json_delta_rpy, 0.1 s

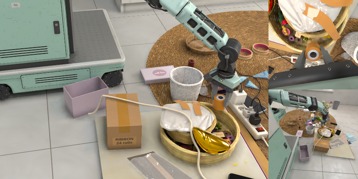R 622 -649 157, 0 0 -100, -49 87 0, 49. Camera 6 -1734 1072, 19 79 -59, 97 -22 2

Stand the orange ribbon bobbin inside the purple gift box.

{"arm": {"position": {"x": -0.1, "y": 0.6, "z": 6.0}, "grip": 0.33}}
